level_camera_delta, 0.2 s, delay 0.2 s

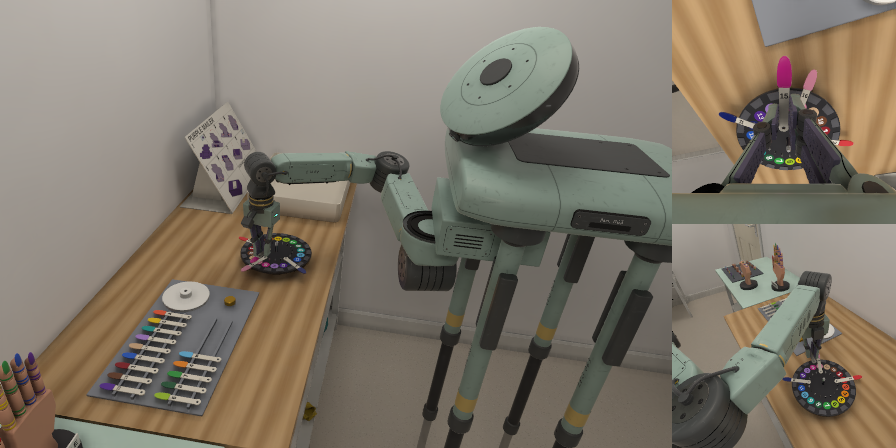R -152 757 1151, 2 100 4, -92 0 39, 11. Base. Camera 853, 3 50 87, 100 -7 0

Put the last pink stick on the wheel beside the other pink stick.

R504529517500490500497 B500500500
